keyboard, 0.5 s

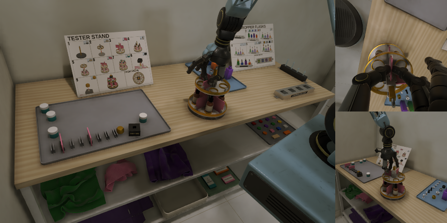R 240 496 936, -8 99 10, -67 -13 73, 0, tips 0 -12 175, 30 96 176, 0 10 178, -30 95 176. Camera 684, 6 60 80, 99 -10 0

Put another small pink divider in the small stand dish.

> z3 thumb 0 -13 5 middle 0 19 8
